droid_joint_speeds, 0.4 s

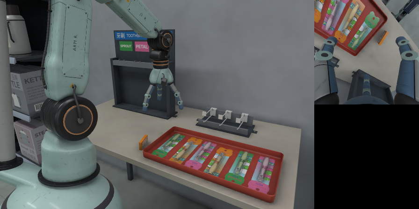R joints 21 -3 121 5 51 -114, 322 -125 190, 0 0 -100, 0 100 0, 142, tips 0 -82 147, 71 41 147, -71 41 147. Torso joints 159. Base. Camera -445 -455 493, 85 39 -34, 41 -91 -3

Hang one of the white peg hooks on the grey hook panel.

[0.00, 0.00, 0.00, 0.00, 0.00, 0.01, 0.00, 0.000, 0.000, 0.000, 0.000, 0.000, 0.000, 0.000, 0.000, 0.000, 0.000, 0.132, 0.138, -0.275]
